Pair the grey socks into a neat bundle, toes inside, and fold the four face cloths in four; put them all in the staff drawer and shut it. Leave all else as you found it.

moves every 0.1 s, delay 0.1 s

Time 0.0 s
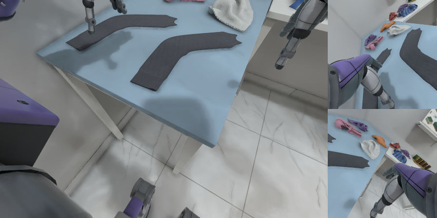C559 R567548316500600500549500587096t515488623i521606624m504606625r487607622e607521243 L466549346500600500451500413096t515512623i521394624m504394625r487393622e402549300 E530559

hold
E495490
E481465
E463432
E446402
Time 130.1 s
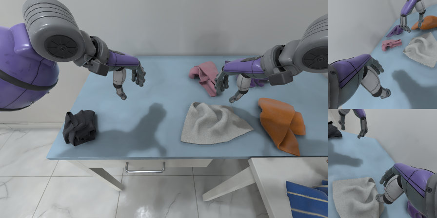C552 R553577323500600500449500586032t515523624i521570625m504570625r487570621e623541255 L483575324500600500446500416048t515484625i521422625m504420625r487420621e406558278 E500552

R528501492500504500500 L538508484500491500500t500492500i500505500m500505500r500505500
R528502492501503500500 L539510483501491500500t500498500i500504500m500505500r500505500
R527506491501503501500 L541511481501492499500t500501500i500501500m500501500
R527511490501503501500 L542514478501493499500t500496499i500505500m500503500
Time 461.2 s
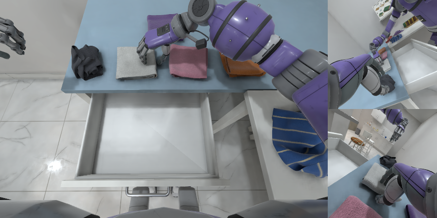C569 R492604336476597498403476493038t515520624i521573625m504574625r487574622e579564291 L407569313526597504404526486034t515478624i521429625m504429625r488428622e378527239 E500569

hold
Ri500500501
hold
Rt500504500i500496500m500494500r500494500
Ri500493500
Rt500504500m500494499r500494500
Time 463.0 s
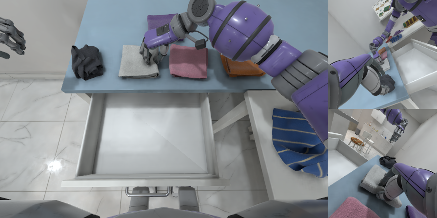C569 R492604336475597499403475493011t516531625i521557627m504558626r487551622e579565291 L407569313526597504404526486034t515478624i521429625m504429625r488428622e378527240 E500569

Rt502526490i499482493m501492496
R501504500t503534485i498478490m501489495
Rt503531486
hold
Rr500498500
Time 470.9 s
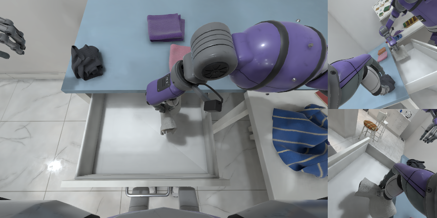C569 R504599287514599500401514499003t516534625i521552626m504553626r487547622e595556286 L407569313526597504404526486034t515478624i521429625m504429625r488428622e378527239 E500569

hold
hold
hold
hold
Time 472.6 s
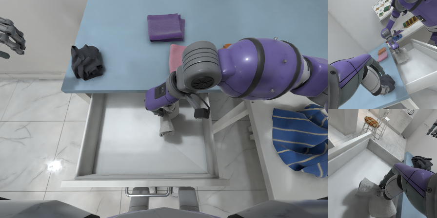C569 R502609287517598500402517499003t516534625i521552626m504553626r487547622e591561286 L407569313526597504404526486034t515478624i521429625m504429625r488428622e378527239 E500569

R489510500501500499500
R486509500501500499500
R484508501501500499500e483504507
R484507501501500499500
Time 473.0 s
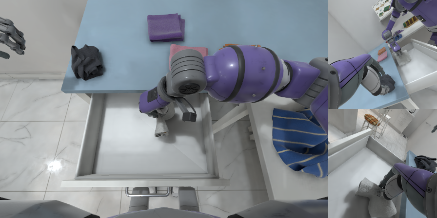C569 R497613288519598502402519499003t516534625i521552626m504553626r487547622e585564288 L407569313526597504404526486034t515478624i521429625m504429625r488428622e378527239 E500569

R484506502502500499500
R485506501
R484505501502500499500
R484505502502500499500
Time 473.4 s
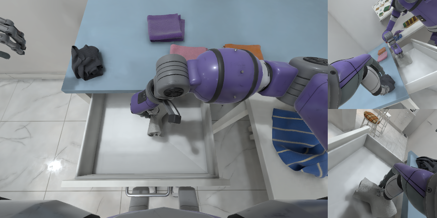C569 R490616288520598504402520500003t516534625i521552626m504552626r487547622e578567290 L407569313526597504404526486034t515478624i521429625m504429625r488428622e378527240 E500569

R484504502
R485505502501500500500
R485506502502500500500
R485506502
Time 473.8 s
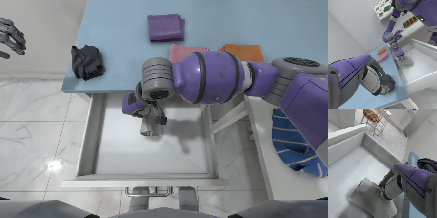C569 R483618289520598506402520500003t516534625i521552626m504552626r487547622e571569291 L407569313526597504404526486034t515478624i521429625m504429625r488428622e378527240 E500569

R486507503
R487507503501500500500
R488506502
R492504501
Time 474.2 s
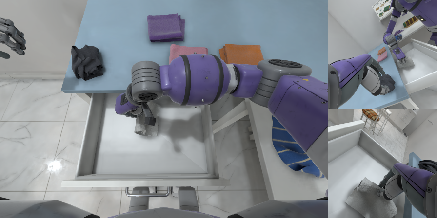C569 R477621290521598507402521501003t516534625i521552626m504552626r487547622e565570291 L407569313526597504404526486034t515478624i521429625m504429625r488428622e378527239 E500569

R494503501
hold
hold
hold
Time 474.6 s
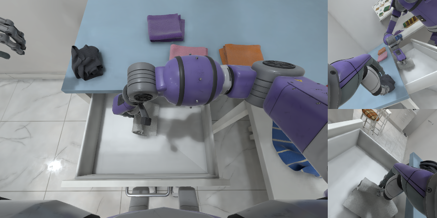C569 R476622291520598507402520501003t516534625i521552626m504553626r487547622e564571291 L407569313526597504404526486034t515478624i521429625m504429625r488428622e378527240 E500569

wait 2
R499502500500500499500
R497503501
R494505501500500498500
R493507501
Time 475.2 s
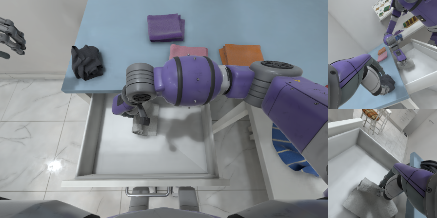C569 R474623291522597507402522501003t516534625i521552626m504552626r487547622e562571291 L407569313526597504404526486034t515478624i521429625m504429625r488428622e378527239 E500569

R492509501501501498500
R490510502501501498500
R490511502500500498500
R490511501500500498500
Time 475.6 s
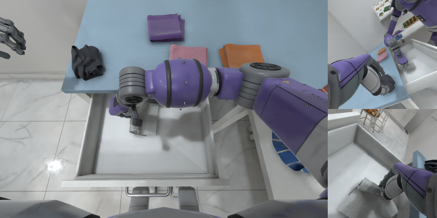C569 R471627292525597507403525501003t516534625i521552626m504552626r487547622e556572291 L407569313526597504404526486034t515478624i521429625m504429625r488428622e378527239 E500569

R491511501500500497500
R491511501501500497500
R491511502501500498500
R491511502501500498500
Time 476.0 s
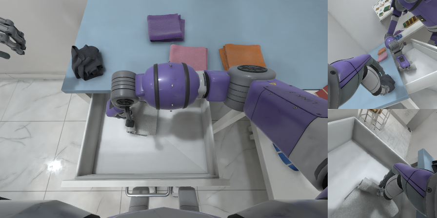C569 R467632292528596508404528502003t516534625i521552626m504552626r487547622e550574290 L407569313526597504404526486034t515478624i521429625m504429625r488428622e378527240 E500569

R491511501501500498500e487500500
R492511501501500498500
R491510502501501498500
R490510501500501498500
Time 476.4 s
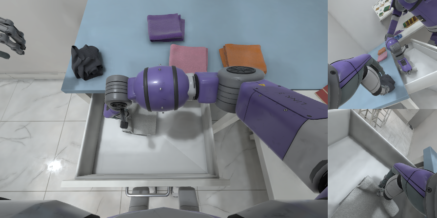C569 R463637293531595509405531503003t516534625i521552626m504552626r487547622e544574289 L407569313526597504404526486034t515478624i521429625m504429625r488428622e378527239 E500569

R489510501500500498500e484506492
R488509501500500498500e484510489
R488507501500500498500e484507491
R488505501
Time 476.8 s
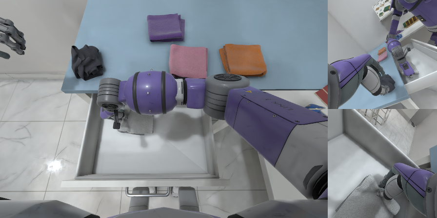C569 R458641293534594508406534503003t516534625i521552626m504552626r487547622e538577286 L407569313526597504404526486034t515478624i521429625m504429625r488428622e378527239 E500569

R488503501
R489502501
R492502501
R494501500
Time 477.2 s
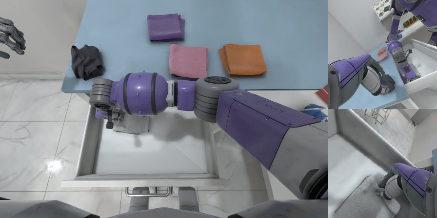C569 R454642294535593508406535503003t516534625i521552626m504552626r487547622e533576285 L407569313526597504404526486034t515478624i521429625m504429625r488428622e378527239 E500569

R497501500
hold
hold
R501497500500500501500
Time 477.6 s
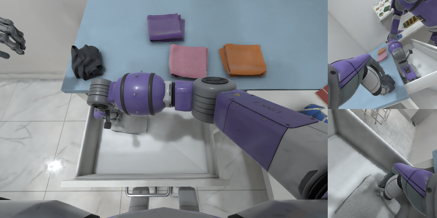C569 R453642294535593508406534503003t516534625i521552626m504553626r487547622e532576285 L407569313526597504404526486034t515478624i521429625m504429625r488428622e378527239 E500569

R502494500500500503500
R504490500500500504500
R505487499500499505500
R505484498500499506500
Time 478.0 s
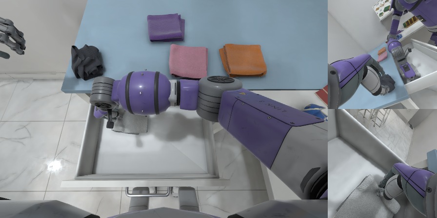C569 R454638293529595509404529502003t516534625i521552626m504553626r487547622e537577286 L407569313526597504404526486034t515478624i521429625m504429625r488428622e378527239 E500569

R505482498499499507500
R504481499498499507500
R503481499499500507500
R501480498499500507500
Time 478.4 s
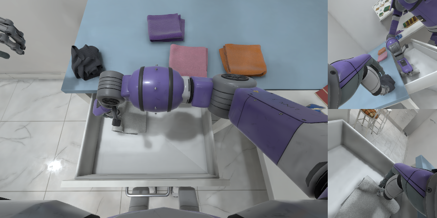C569 R456630293518598508402518501003t516535625i521552626m504553626r487547622e544577287 L407569313526597504404526486034t515478624i521429625m504429625r488428622e378527239 E500569

R500480498499499507500
R499480498499499506500
R497480498499500506500
R497481497499500506500
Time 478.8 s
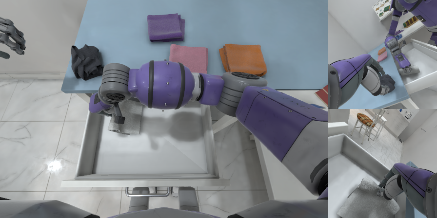C569 R455621292508599506400508500003t516535625i521553626m504553626r487547622e549576288 L407569313526597504404526486034t515478624i521429625m504429625r488428622e378527239 E500569

R496481497499500506500e506496504
R495483498500499507500
R494485499500499507500
R491485499499500508500
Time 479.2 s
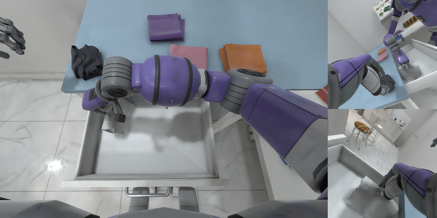C569 R452613291498600506400498499003t516535625i521553626m504553626r487547622e551575289 L407569313526597504404526486034t515478624i521429625m504429625r488428622e378527239 E500569

R487486499499500509500
R484489498500499509500
R483492499500499509500
R486498500500500509500
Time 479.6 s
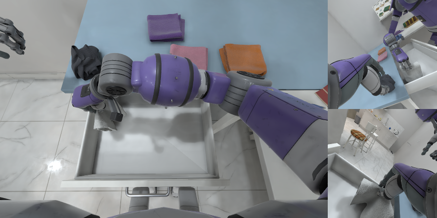C569 R445608290485599505401485498003t516536625i521554627m504553626r487547622e549577288 L407569313526597504404526486034t515478624i521429625m504429625r488428622e378527239 E500569

R489503500500500509500
R492506500500500507500
R495506500500500505500
R498504500500500503500
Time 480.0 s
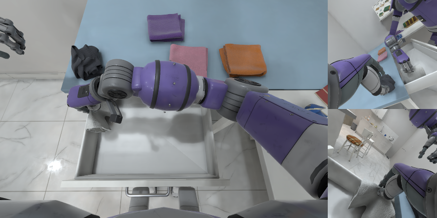C569 R441610290475597505403475498003t516536625i521554627m504554627r487547622e550580285 L407569313526597504404526486034t515478624i521429625m504429625r488428622e378527239 E500569

hold
hold
hold
hold
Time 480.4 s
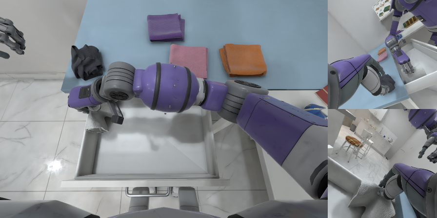C569 R441610290474596505403474498003t516536625i521554627m504554627r487547622e550580285 L407569313526597504404526486034t515478624i521429625m504429625r488428622e378527239 E500569

hold
R502500500
R505501500500500501500
R508501500500499502500
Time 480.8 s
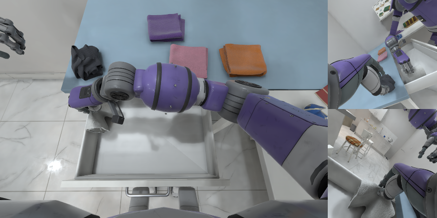C569 R442610290474596505404474498003t516536625i521554627m504554627r487547622e551580284 L407569313526597504404526486034t515478624i521429625m504429625r488428622e378527239 E500569

R511502500500499502500
R513503500500500502500
R515503501500500502500
R516503501500500502500
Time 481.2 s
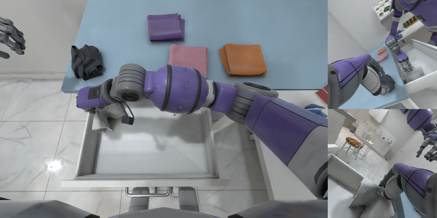C569 R447611290471596505404471497003t516536624i521554627m504554627r487547622e558581283 L407569313526597504404526486034t515478624i521429625m504429625r488428622e378527239 E500569

R516503501500500503500
R515504500m501488493
R515504500
R516504500500500501500
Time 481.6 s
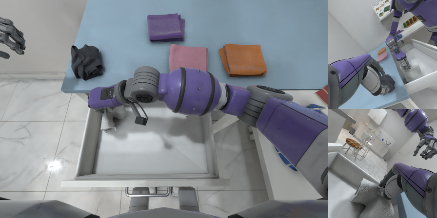C569 R454613291468595505405468498003t516537624i521554627m506554627r487547622e565581281 L407569313526597504404526486034t515478624i521429625m504429625r488428622e378527239 E500569

R516504501501500502500t503534484
R514504501
R511503500500499501500
R508502500500499501500
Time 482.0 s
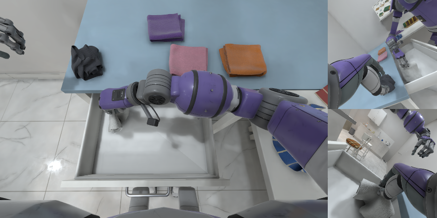C569 R460614291466594506406466497003t516537624i521554627m506554627r487547622e572581280 L407569313526597504404526486034t515478624i521429625m504429625r488428622e378527239 E500569

R506502501
R504501500
hold
hold
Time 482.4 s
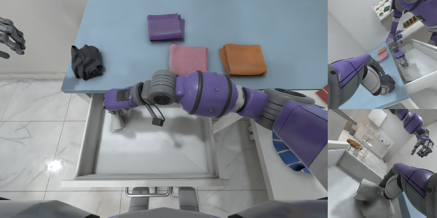C569 R462615291466594506406466497003t516537624i521554627m506554627r487547622e574580279 L407569313526597504404526486034t515478624i521429625m504429625r488428622e378527239 E500569

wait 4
R500498500500500502500
R500496500500500504500
R501494499500500506500
R501491499500500508500
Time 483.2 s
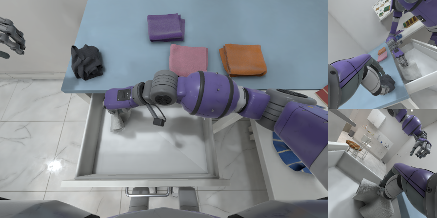C569 R462613291461592506408461497003t516537624i521554627m506555627r487547622e576581278 L407569313526597504404526486034t515478624i521429625m504429625r488428622e378527239 E500569

R501491499499500510500
R500492500499499511500m499487493
R500494499499499511500
R499496499499499512500
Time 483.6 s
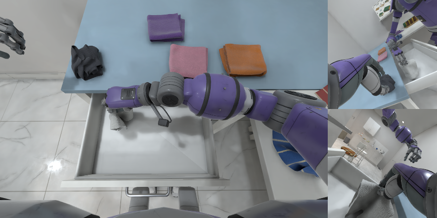C569 R461609290448585504415448496003t516537624i521555627m505555627r487547622e580580277 L407569313526597504404526486034t515478624i521429625m504429625r488428622e378527239 E500569

R499498499500499512500
R499500500500500511500e505488509
R499502500500500510500e502503495
R498502500500500510500
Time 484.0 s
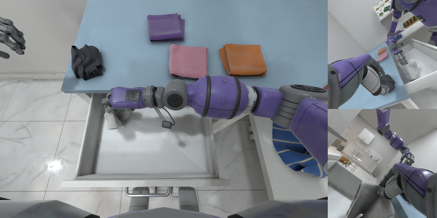C569 R460609291434575504425434496002t516538624i521555627m505555627r487547622e582578278 L407569313526597504404526486034t515478624i521429625m504429625r488428622e378527239 E500569

R496501498500499510500
R496501498500499511500
R496501499500499511500
R496502500501500510500
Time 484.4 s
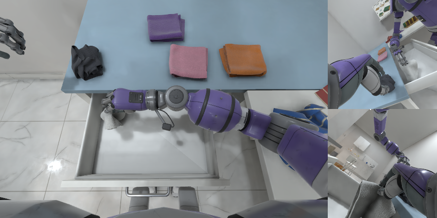C569 R458609290423564503436424496002t516538624i521555627m505555627r487547622e577591262 L407569313526597504404526486034t515478624i521429625m504429625r488428622e378527239 E500569

R496501500501500508500
R497501500500500506500
R499501500500500504500
hold
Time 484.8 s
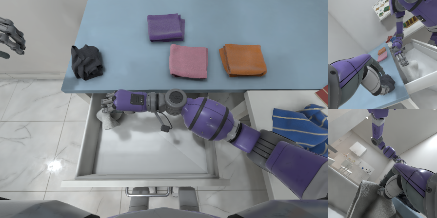C569 R457609290418557503443418495002t516538624i521556627m505555627r487547622e573596255 L407569313526597504404526486034t515478624i521429625m504429625r488428622e378527239 E500569

hold
hold
hold
hold
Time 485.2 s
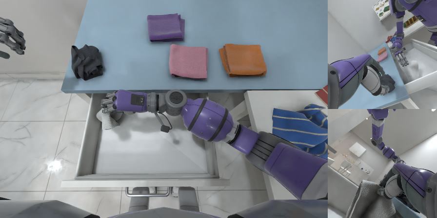C569 R457610290418557503443418495002t516538624i521556627m505555627r487547622e573596255 L407569313526597504404526486034t515478624i521429625m504429625r488428622e378527239 E500569

hold
hold
hold
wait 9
R499499500500500498500
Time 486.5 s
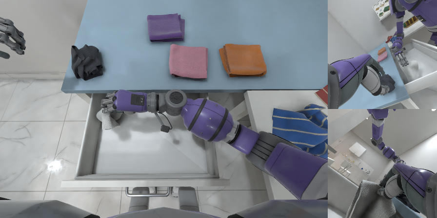C569 R457610290418557503443418495002t516538624i521556627m505555627r487547622e573596255 L407569313526597504404526486034t515478624i521429625m504429625r488428622e378527239 E500569

R498498500500500495500
R498497500500500493500
R497497499500500491500e512479534
R496496499500500489500
